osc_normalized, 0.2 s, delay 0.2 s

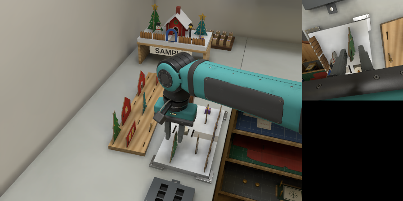R 389 15 914, 0 0 -100, 87 50 0, 26. Camera -29 444 1497, 62 -51 -60, -64 -77 -1

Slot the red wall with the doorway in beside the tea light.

[0.042, -0.020, 0.234, 0.000, 0.000, 0.000, 0.52]
